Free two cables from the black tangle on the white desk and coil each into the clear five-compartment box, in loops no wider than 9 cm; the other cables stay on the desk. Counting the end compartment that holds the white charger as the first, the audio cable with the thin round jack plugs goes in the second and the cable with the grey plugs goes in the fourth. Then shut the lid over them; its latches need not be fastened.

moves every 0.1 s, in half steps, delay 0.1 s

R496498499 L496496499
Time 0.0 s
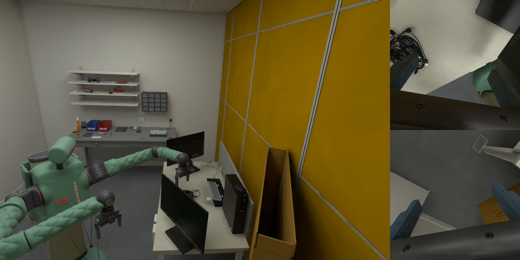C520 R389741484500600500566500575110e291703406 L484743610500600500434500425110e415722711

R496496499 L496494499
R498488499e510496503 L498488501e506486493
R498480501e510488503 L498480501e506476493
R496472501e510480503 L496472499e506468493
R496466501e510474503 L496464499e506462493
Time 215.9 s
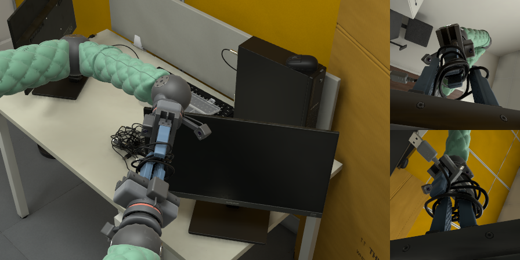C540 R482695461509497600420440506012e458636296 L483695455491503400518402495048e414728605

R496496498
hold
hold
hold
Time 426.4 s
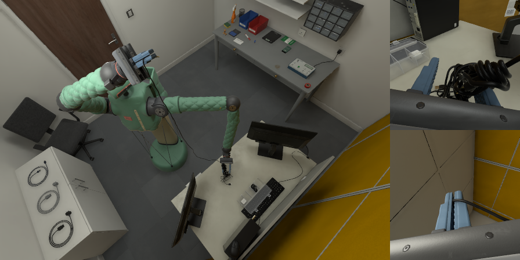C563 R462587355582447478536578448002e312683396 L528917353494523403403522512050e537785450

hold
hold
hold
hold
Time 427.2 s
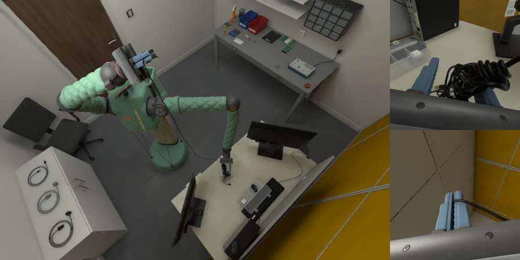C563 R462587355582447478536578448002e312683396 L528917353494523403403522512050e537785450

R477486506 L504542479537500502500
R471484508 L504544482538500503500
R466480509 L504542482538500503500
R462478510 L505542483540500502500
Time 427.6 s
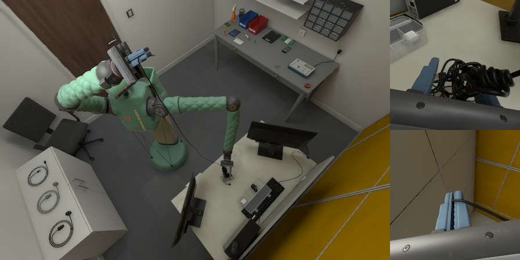C563 R458584355582447478536578448002e308681398 L530927348493548413403516517050e537785449

R459478509 L504538486538500503500
R462478510 L503534488535500503508
R465478507 L500528490528500501500
R469482506 L498518491520500500524
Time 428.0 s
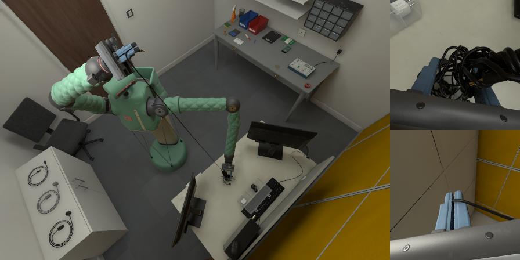C563 R451581356582447479536578448002e303679399 L531935345491568427403510520050e537787448

R477486506 L496510495
R482488506 L496502501503500500514
L495496509
L495490517
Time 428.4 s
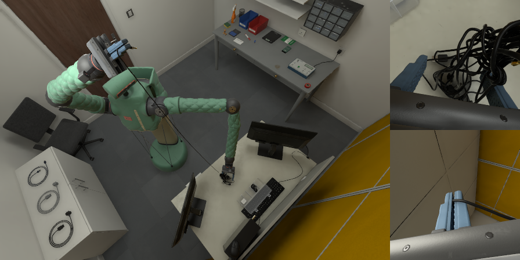C563 R447578356582447478536578448002e300678401 L531938344491574434403507521088e537789447

L495486529
L494484541
L493480549
L494474551497500500496
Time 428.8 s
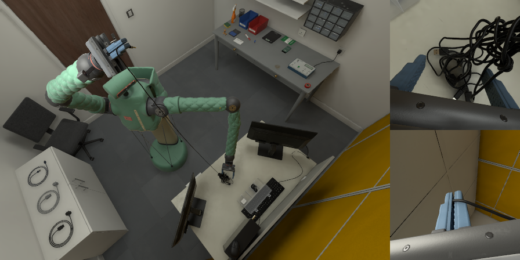C563 R447578356582447478536578448002e300678401 L531936350491574434403507521088e537783449

L492466542492500499500e498476514
L489458529482502499489e499484518
L489450519472502499500e499490508
L487444510466504499493e499492506
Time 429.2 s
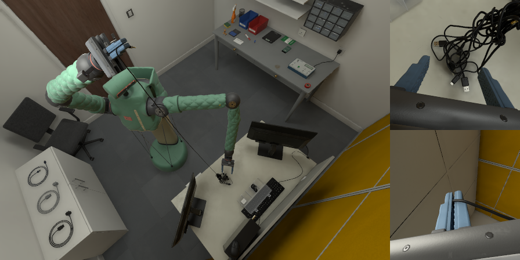C563 R446578356582447478536578448002e300678401 L531930357491570429403509521077e536777452

L488442504463504498500
L488434501462504500493
L487434503462504500500
L488434501462504500492
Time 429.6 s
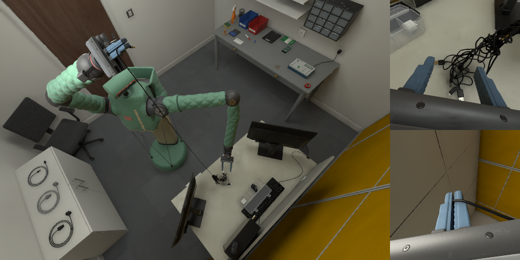C563 R447578356582447478536578448002e300678401 L528916358489546412403516520063e536773455

L490436503463502498500
L490438503466502499500
L492458503476502499500
hold
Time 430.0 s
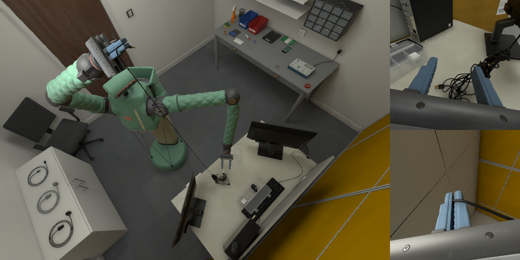C563 R447578356582447478536578448002e300678401 L527904359488523403404521517055e536772456

L497496502
hold
hold
hold
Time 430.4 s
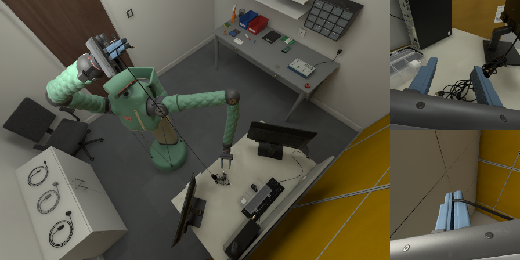C563 R447578356582447478536578448002e300678401 L526903359488521403404522517055e536773456

R492496506
R492496506
hold
hold
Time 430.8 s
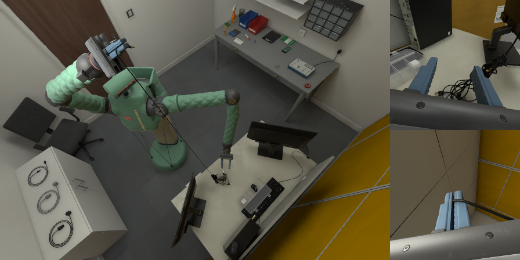C563 R446578356582447478536578448002e300678401 L526903359488521403404522517055e536773456

hold
hold
hold
hold
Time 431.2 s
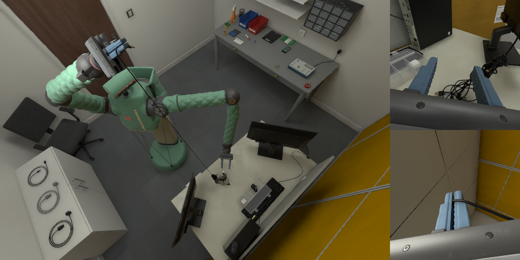C563 R446578356582447478536578448002e300678401 L526904359488521403404522517055e536773456

hold
hold
hold
hold
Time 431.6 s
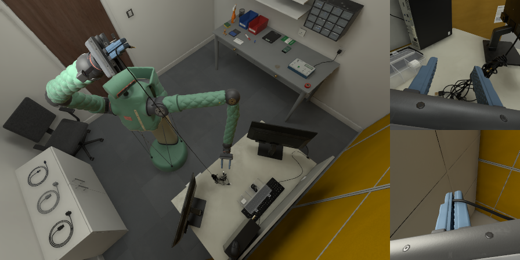C563 R446578356582447478536578448002e300678401 L526903359488521403404522517055e536773456

hold
hold
hold
hold
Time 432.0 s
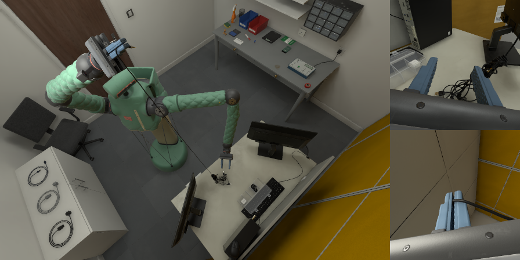C563 R446578356582447478536578448002e300678401 L526903359488521403404522517055e536773456

hold
hold
L457490501491500505495
L416484500481500508490
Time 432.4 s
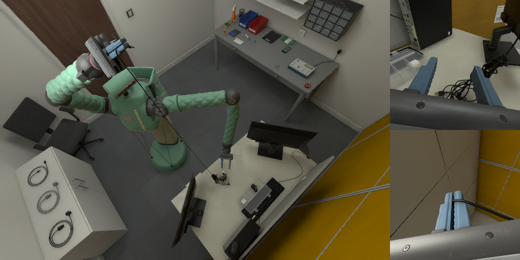C563 R446578356582447478536578448002e300678401 L526903359488520403404522517055e536773455

L401484497476498509500
L406484490478498507500
L416488477487500506500
L428492467492500503491
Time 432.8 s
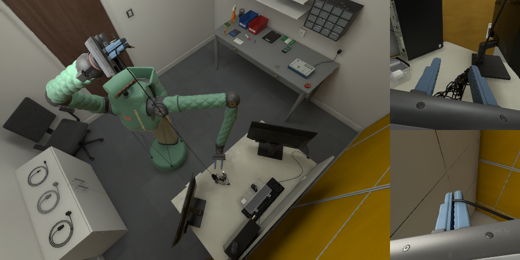C563 R446578356582447478536578448002e300678401 L506901357488504401402518513045e537782452

L448494457
R495496507 L466496450500500500491
L481496454
L489498460500502500489
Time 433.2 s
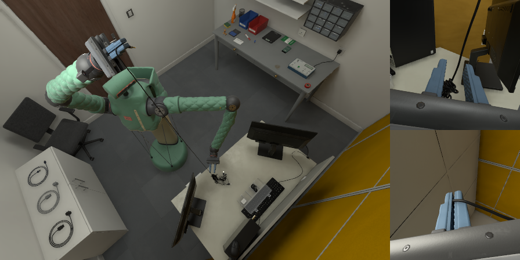C563 R446578356582447478536578448002e300677401 L496900347488503401402517512027e537788450

L493498472
L498496484500500500493
L501498494
L506500501
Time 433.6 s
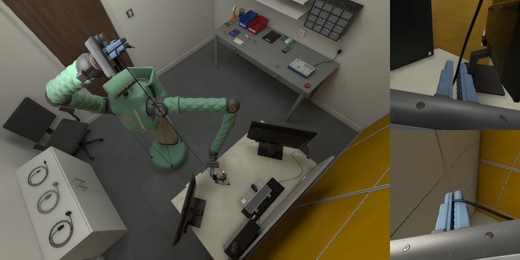C563 R446578356582447478536578448002e300677401 L495901341488503401402517513007e537790449

L515504503499500498500
L524508504
L528510503500500497500
L531512504500500497500
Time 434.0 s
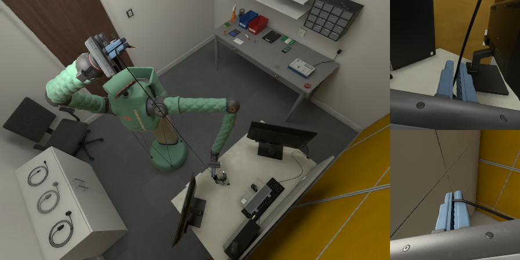C563 R446578356582447478536578448002e300677401 L499902341488502401402518513007e537790449

L532512502500500497500
L531514504500500497500
L531512504500498497500
L531514504500498497500
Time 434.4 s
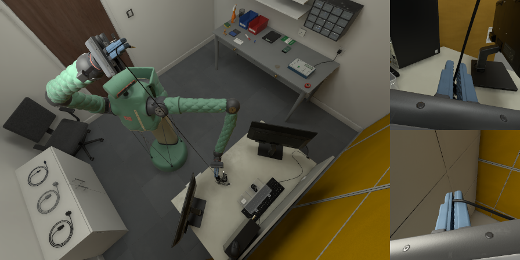C563 R446578356582448478536578448002e300677401 L506905341487503401403520513007e537791448

L534514504500500497500
L535516506500500497497
L535518506502500496500
L529518505
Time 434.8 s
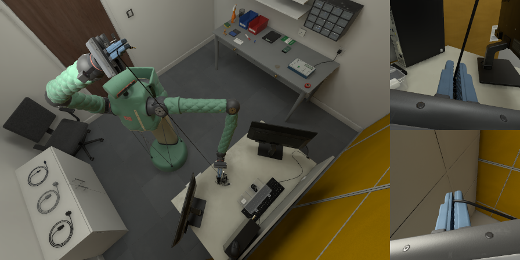C563 R447579356582448478536578449002e300678401 L514909341488502401403522513006e537793448

L519512505
L508508504502498499505
L501506504
hold
